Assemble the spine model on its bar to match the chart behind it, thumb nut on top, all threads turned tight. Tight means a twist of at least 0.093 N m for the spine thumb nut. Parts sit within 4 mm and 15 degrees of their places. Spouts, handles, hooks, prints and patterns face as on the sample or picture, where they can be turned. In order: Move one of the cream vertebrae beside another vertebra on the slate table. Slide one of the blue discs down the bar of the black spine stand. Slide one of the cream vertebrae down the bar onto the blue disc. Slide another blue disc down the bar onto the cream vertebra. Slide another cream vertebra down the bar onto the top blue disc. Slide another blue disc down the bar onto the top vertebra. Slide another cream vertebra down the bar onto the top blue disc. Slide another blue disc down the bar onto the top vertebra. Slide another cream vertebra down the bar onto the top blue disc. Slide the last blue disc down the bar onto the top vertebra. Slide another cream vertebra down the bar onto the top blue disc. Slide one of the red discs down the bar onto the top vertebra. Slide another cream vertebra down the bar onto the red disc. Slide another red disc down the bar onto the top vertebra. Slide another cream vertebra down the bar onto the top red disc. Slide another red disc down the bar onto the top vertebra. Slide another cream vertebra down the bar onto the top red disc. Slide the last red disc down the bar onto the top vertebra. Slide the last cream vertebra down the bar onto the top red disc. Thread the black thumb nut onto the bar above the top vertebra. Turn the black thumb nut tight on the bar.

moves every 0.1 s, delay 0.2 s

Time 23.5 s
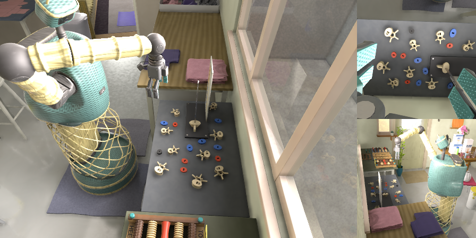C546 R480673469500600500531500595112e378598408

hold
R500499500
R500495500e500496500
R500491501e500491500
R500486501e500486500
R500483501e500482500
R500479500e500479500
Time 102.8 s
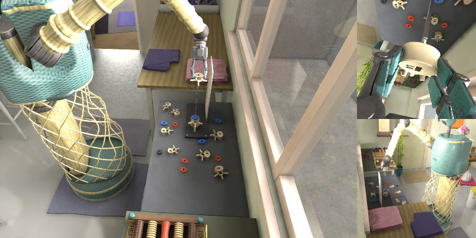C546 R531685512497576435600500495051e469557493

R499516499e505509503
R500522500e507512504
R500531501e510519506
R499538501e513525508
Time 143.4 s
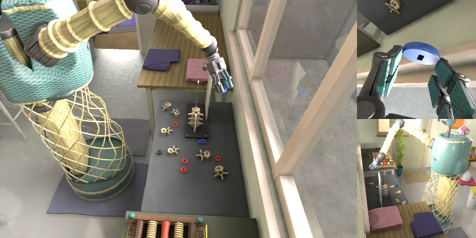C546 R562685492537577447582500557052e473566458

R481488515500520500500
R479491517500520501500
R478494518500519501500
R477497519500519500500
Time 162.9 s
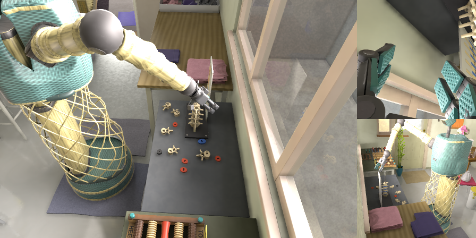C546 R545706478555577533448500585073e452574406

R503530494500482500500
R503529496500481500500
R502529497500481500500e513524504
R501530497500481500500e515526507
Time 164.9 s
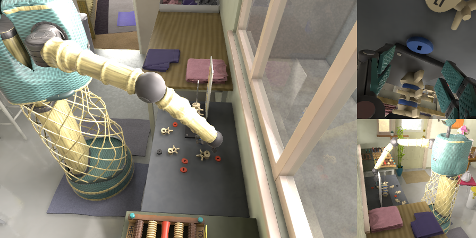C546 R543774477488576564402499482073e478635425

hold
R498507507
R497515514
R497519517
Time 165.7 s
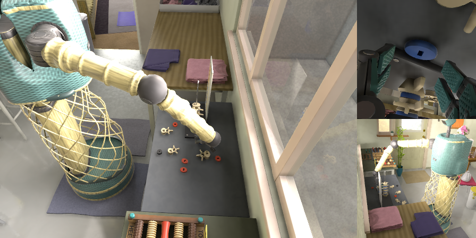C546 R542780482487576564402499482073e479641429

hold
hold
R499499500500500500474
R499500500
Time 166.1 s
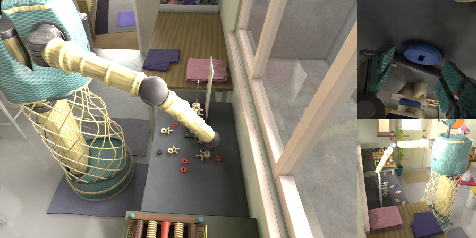C546 R542784486488576564402499482073e480644431

hold
hold
hold
hold
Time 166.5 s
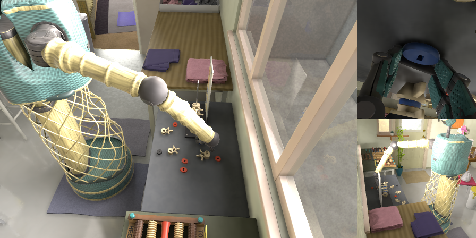C546 R542784485488576564402499482052e480644431

R499488499
R498475498
R497462495499501500500e497462487
R494454494e496456485
R494449494500502500500e493452484
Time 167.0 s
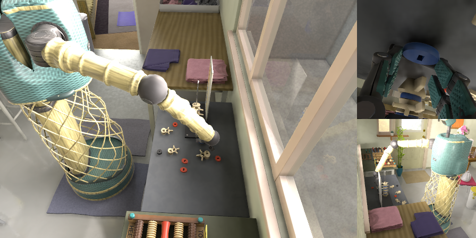C546 R541779485488576564402499482052e479639428

R494448496500502500500
R495447498500503500500
R494448500500503501500
R495447503500503501500
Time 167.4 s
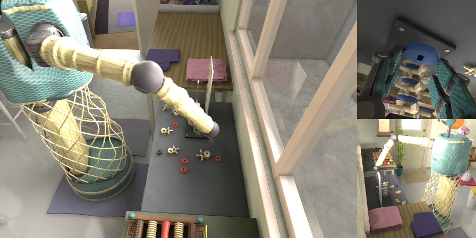C546 R539759482491576564401500486052e476619421

R497447506500503500500
R498448508500503500500
R498449510500503501500e488459501
R499449513500503501500e488459505
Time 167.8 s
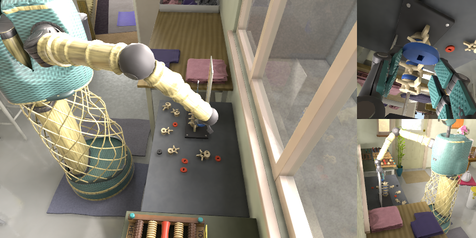C546 R537736483494577564400500491052e470600416

R500449515500503500500e488461506
R501450518500503500500e488463507
R501451519500503500500e489465509
R501452522500503500500e489466511
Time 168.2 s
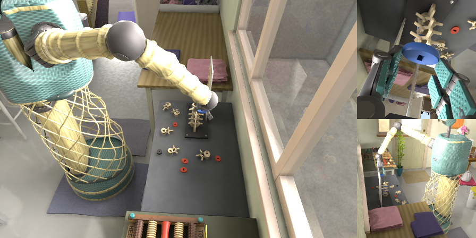C546 R536717487497577564400500495052e464582416

R502453524500503500500e489466514
R500456528500503501500e490469516
R498460531501503501500e491472517
R493469534501503500500
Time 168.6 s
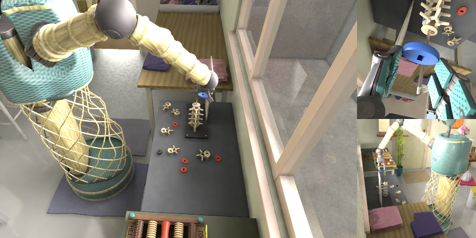C546 R537694497501577564400500501052e459566421

R490479534
R488489529
R489495521
R493499512
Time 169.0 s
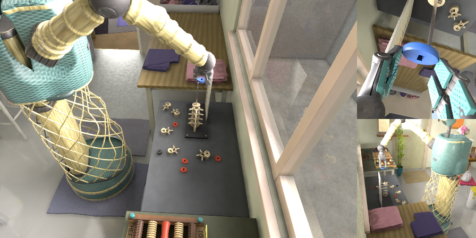C546 R534680511503576564400500505052e456556428

hold
hold
hold
R500509500
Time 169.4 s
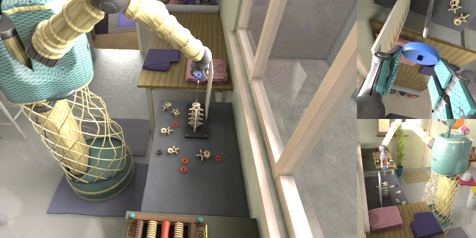C546 R531679517503576565400499505052e456554430

R500517501
R500519500
R500515500
R499512500
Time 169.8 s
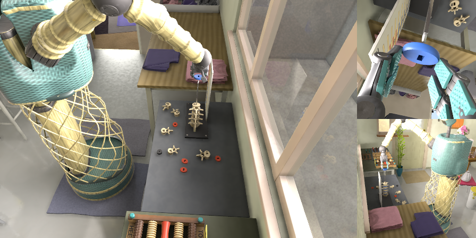C546 R531683517503576565400499505052e457557430

R499512501
R500517501
R500524500e511516500
R500533501e514523499
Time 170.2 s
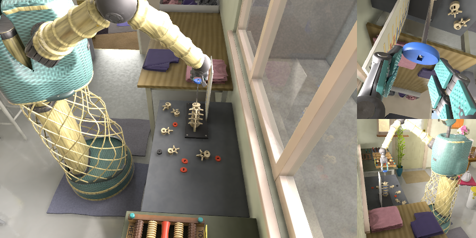C546 R531688517503576565400499505052e460561429

R500540501e516529498
R500543501e516533497
R499543501e515534497
R499543501e514535497
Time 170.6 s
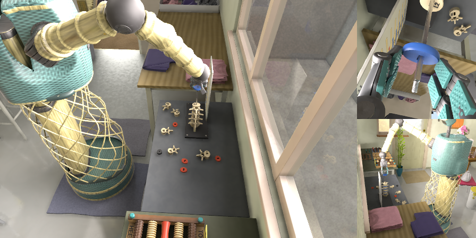C546 R531702517502576565400499505052e466571429

R500542500e513535497
R500536500e511531498
R499529501e508526498
R499519501e505516500
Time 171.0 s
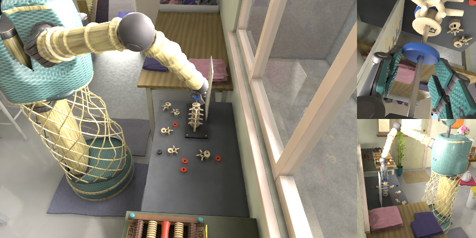C546 R531721517502576565400499505052e472585428

R499511501
R500504501
hold
hold
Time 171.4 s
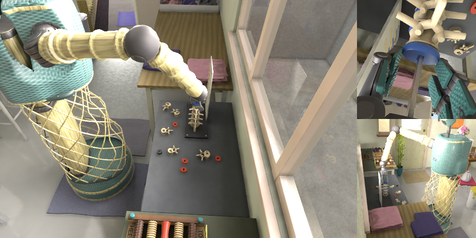C546 R531730517503576565400499505052e475593428

R500501501500500500515
hold
hold
hold
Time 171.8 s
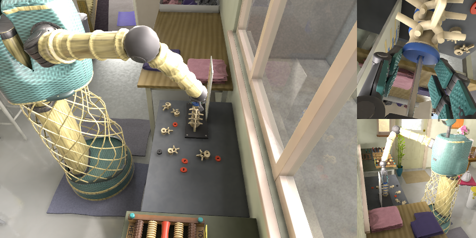C546 R531730517503576565400499505052e475593428

R499493495
R499482486
R499471476
R499463469
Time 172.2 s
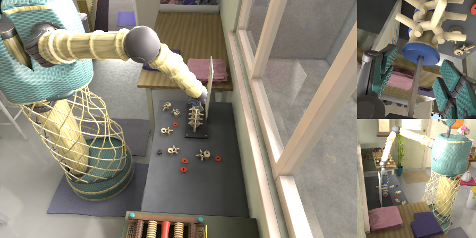C546 R531730516503576565400499505067e474593427

R501460469500503500531
R504462473500508501500
R507468479500512501500e481472491
R510473483500516500500
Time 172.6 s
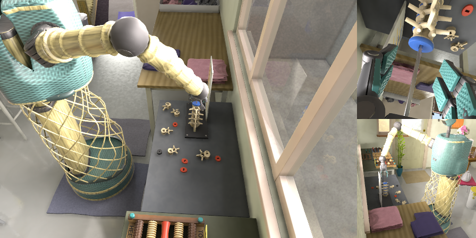C546 R532715504505576565400500507069e466581419

R510478487499518500500
R509481488500519500500
R510483488500519500500
R510485487500519500500
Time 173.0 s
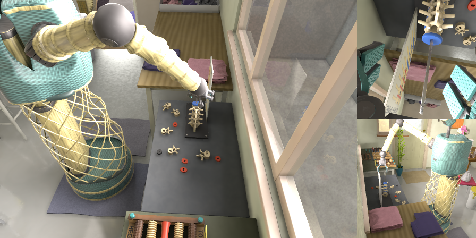C546 R535704496518576562404499529098e458571415

R511485487499519500500
R511486487499519500500
R511487486500519499500
R511489484500519500500
